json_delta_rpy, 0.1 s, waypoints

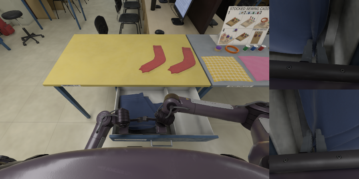R 313 -143 60, 7 0 -100, 100 -1 7, 7. L 312 57 58, 7 0 -100, -100 1 -7, 7. Base. Head 0 55. Camera 125 -1 739, 57 0 -82, 0 -100 0

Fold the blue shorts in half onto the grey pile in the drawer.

{"right": {"position": {"x": -1.2, "y": -0.5, "z": -1.6}, "rotation": {"roll": 0.3, "pitch": -0.4, "yaw": -0.1}, "grip": 0.18}, "left": {"position": {"x": 0.1, "y": 0.3, "z": -0.5}, "rotation": {"roll": 0.2, "pitch": 0.0, "yaw": 0.1}, "grip": 0.18}, "base": {"forward": 0.1, "left": 0.4, "turn_left": 0.0}, "head": {"pan": -0.1, "tilt": -0.2}}
